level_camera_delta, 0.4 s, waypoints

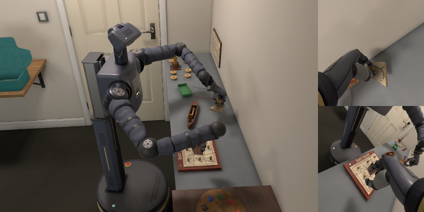R 150 1039 1099, -2 100 1, -45 -2 89, 13, tips 15 27 124, 15 67 125, 6 42 72, -10 40 64, -21 39 59. L 326 1091 1550, -1 100 -2, -100 -1 -1, 1, tips 17 -35 124, 16 -57 125, 6 -45 62, -10 -43 56, -22 -42 51. Base. Camera 1976, -3 57 82, 100 5 0

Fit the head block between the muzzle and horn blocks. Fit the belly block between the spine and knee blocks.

R489494433499500497501t500500500i500499500m500502502r500500501l500500500 L463500430494559500499t499489497i501510496m500500500r500501500l500500500 B500500500
